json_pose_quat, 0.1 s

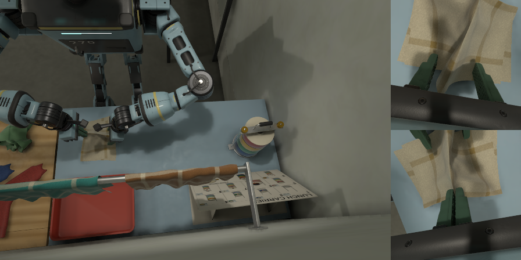R 441 -78 94, -1 25 -97, 100 2 0, 2. L 440 18 48, 1 -45 -89, -100 -4 0, 56. Base. Camera 832 252 1106, -35 13 -93, 9 99 10
{"right": {"position": [0.441, -0.078, 0.094], "rotation": [0.089, -0.694, -0.709, -0.086], "gripper": 0.002}, "left": {"position": [0.440, 0.018, 0.048], "rotation": [0.161, 0.701, -0.675, 0.165], "gripper": 0.056}, "base": [0.000, 0.000, 0.000]}

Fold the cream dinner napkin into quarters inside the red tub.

{"right": {"gripper": 0.000}, "left": {"gripper": 0.042}}
